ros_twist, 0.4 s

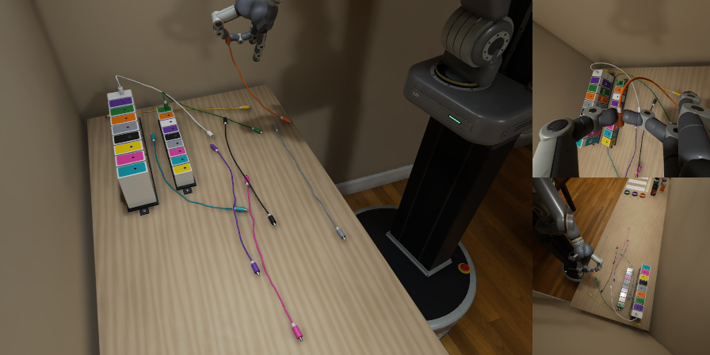R 505 -426 326, 45 -54 -71, -86 -3 -51, 5, tips 0 -17 157, 30 104 173, 0 11 159, -30 104 173. Base. Camera 929 532 813, -35 -62 -70, -87 50 0

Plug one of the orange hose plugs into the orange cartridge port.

twist: {linear: {x: 0.049, y: -0.086, z: -0.002}, angular: {x: -0.27, y: -0.24, z: 0.00}}
gripper: {position: 0.000}
thumb: {thumb_x: 0.000, thumb_y: 0.000, thumb_z: 0.000}
index: {index_x: 0.000, index_y: 0.000, index_z: 0.000}
middle: {middle_x: 0.000, middle_y: 0.000, middle_z: 0.000}
ring: {ring_x: 0.000, ring_y: 0.000, ring_z: 0.000}
cmd_vel: {linear: {x: 0.000, y: 0.000}, angular: {z: 0.000}}
